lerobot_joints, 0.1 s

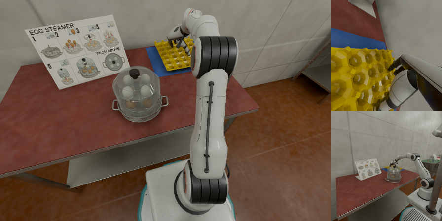R joints 16 35 69 11 38 -80, 848 -197 58, 25 -41 -88, 85 52 0, 85, tips 22 -5 177, 22 139 178, 9 64 89, -15 61 80, -31 59 72. Torso joints 308. Base. Camera 13 136 566, 57 -16 -80, -27 -96 0
{"j1.pos": 16.1, "j2.pos": 35.3, "j3.pos": 69.1, "j4.pos": 10.5, "j5.pos": 38.1, "j6.pos": -79.9, "grip.pos": 63, "thumb_x.pos": 21.9, "thumb_y.pos": -5.2, "thumb_z.pos": 176.9, "index_x.pos": 21.8, "index_y.pos": 138.5, "index_z.pos": 178.4, "middle_x.pos": 9.4, "middle_y.pos": 64.4, "middle_z.pos": 89.2, "ring_x.pos": -14.6, "ring_y.pos": 61.1, "ring_z.pos": 79.6, "little_x.pos": -30.9, "little_y.pos": 59.0, "little_z.pos": 72.4, "t1.pos": 307.7, "forward.pos": 0.0, "left.pos": 0.0, "turn_left.pos": 0.0}

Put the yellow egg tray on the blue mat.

{"j1.pos": 16.1, "j2.pos": 35.5, "j3.pos": 69.6, "j4.pos": 11.2, "j5.pos": 37.3, "j6.pos": -80.2, "grip.pos": 58, "thumb_x.pos": 21.9, "thumb_y.pos": -3.2, "thumb_z.pos": 177.4, "index_x.pos": 21.8, "index_y.pos": 136.5, "index_z.pos": 178.9, "middle_x.pos": 9.4, "middle_y.pos": 64.5, "middle_z.pos": 89.2, "ring_x.pos": -15.0, "ring_y.pos": 61.6, "ring_z.pos": 79.1, "little_x.pos": -30.2, "little_y.pos": 58.9, "little_z.pos": 72.5, "t1.pos": 307.7, "forward.pos": 0.0, "left.pos": 0.0, "turn_left.pos": 0.0}
